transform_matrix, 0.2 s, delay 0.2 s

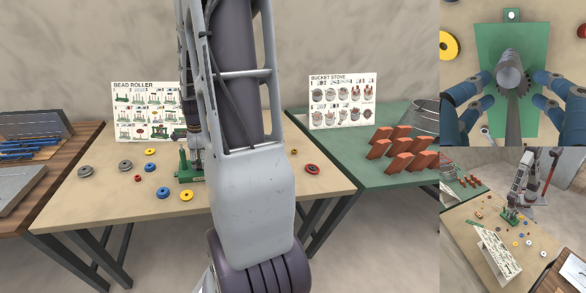R 646 -263 66, 0 0 -100, 68 -73 0, 53, tips 19 -35 147, 18 34 147, -18 35 146, -18 -34 147. Head -56 37. Camera 283 118 530, 45 -66 -60, -82 -57 0
matrix: 0.733 0.680 -0.002 0.646 0.680 -0.733 -0.003 -0.263 -0.004 0.001 -1.000 0.066; gripper: 0.053; thumb: 0.019 -0.035 0.147; index: 0.018 0.034 0.147; middle: -0.018 0.035 0.146; ring: -0.018 -0.034 0.147
head: -0.969 0.646

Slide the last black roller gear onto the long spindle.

matrix: 0.730 0.684 -0.002 0.648 0.684 -0.730 -0.003 -0.267 -0.004 0.001 -1.000 0.123; index: 0.018 0.034 0.146; middle: -0.018 0.035 0.147; ring: -0.018 -0.035 0.147
head: -0.966 0.646
